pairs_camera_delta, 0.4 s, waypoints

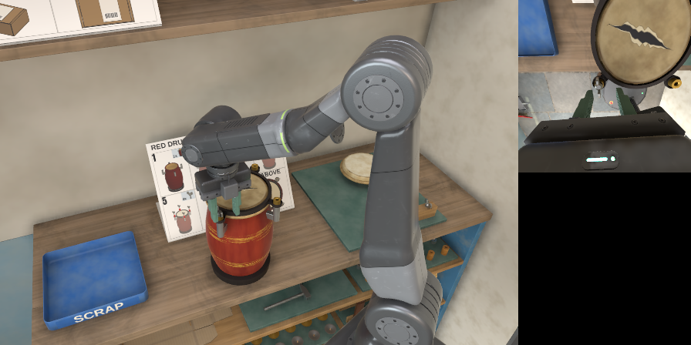R -77 91 977, 0 79 62, 90 -27 35, 42. Base. Camera 967, 0 -79 -62

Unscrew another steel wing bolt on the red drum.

position x=+30 y=-6 z=+8 rotation rx=+0.0 ry=+6.0 rz=+4.7 | base forward=+0 left=+0 turn_left=+0.0
